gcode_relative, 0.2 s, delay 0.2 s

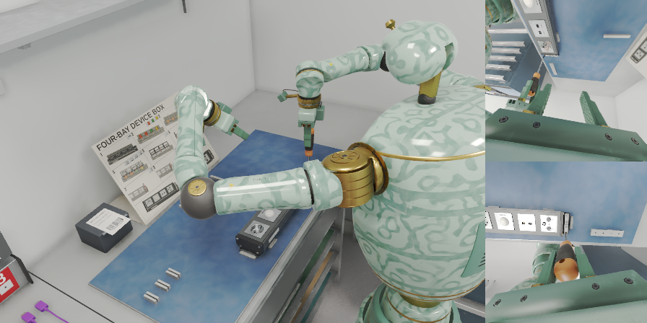R 431 49 216, 0 0 -100, 66 -75 0, 33. L 512 255 285, 12 -67 -73, 98 17 0, 55. Base. Camera -416 778 904, 72 -41 -56, -54 -84 -8

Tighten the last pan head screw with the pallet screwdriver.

T1 G91 G1 X-0.3 Y0.8 Z0.1 A0.0 B0.0 C24.0 S0.0
